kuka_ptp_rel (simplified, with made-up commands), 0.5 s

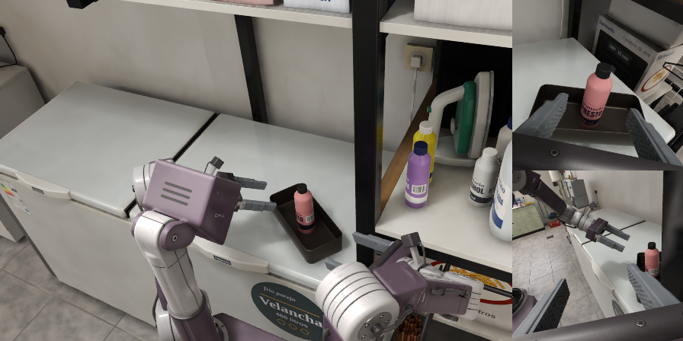R joints 34 -6 138 65 89 -135, 311 -69 1240, 28 91 -32, 96 -29 0, 80. L joints 37 34 107 76 62 -136, 515 253 1090, 61 -61 -50, -70 -71 1, 80. Torso joints 715. Camera -311 -342 2102, 60 44 -67, 48 -86 -14

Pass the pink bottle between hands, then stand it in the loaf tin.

END
